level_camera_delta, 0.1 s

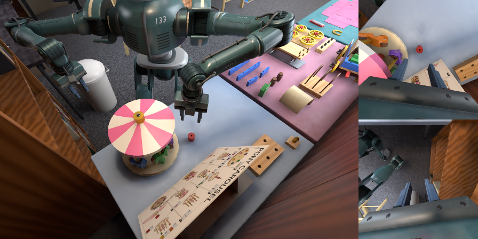R -438 569 535, 1 100 1, -61 2 -79, 35. L 25 575 394, -1 100 0, 99 0 -17, 52. Base. Camera 750, -3 83 56, 100 3 0

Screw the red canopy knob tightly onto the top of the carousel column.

R500500500 L504556501500500500500 B500500500
